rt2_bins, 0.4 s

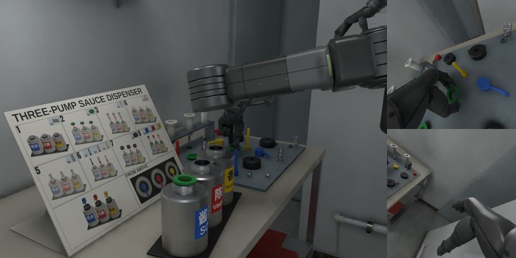R 631 -317 369, 0 0 -100, 83 56 0, 96, tips 15 -12 123, 21 106 124, 4 106 125, -13 107 122, -28 104 102. L 528 244 41, 0 0 -100, -94 34 0, 38, tips 15 -20 124, 24 -72 125, 6 -73 125, -9 -40 61, -21 -39 55. Base. Camera -483 796 421, 89 -36 -27, -37 -93 0

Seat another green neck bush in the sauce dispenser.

0 128 128 128 128 128 128 0 128 128 128 128 128 128 128 128 128 128 128 128 128 128 128 83 163 163 125 120 128 194 128 128 128 128 128 128 128 128 128 127 127 127 128 127 126 128 128 128
